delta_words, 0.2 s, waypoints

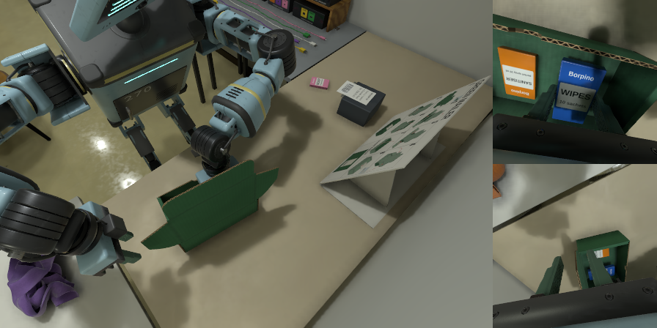R -249 520 156, 17 98 13, -52 -2 86, 40. L -80 675 345, 8 99 -15, 85 1 52, 57. Base. Camera 714, -3 83 56, 100 3 0

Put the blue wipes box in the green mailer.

R down 1 tipaway 0 L left 1 down 19 away 1 tipaway 0 close 2 B500500500
